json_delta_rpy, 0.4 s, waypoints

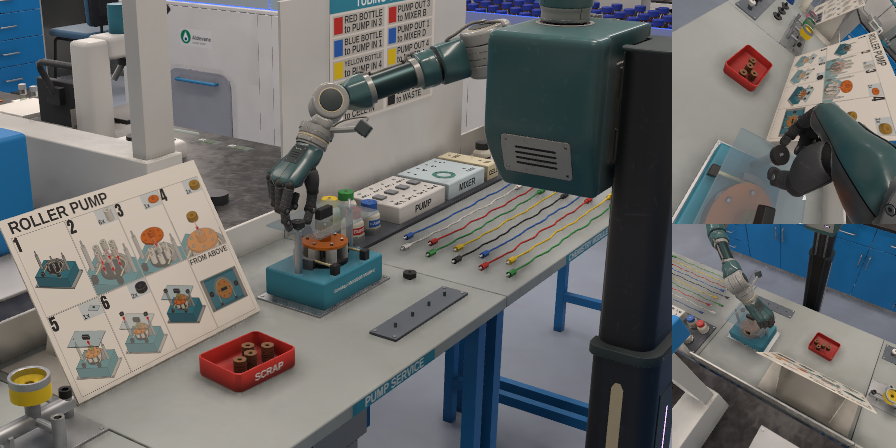R 546 -14 161, -1 -1 -100, 10 99 -1, 19, tips 15 23 124, 15 71 125, 7 44 74, -10 40 66, -22 39 59. Base. Camera -528 1342 768, 56 -76 -33, -81 -59 0

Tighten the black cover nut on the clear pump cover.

{"arm": {"position": {"x": 0.0, "y": 0.7, "z": -0.6}, "rotation": {"roll": 0.3, "pitch": 0.0, "yaw": 49.8}, "thumb": {"thumb_x": 0.0, "thumb_y": -0.5, "thumb_z": 0.0}, "index": {"index_x": -0.1, "index_y": -0.1, "index_z": 0.0}, "middle": {"middle_x": -0.8, "middle_y": 0.0, "middle_z": 0.8}, "ring": {"ring_x": -0.1, "ring_y": 0.0, "ring_z": -0.5}, "little": {"little_x": 1.0, "little_y": 0.1, "little_z": 0.1}}}
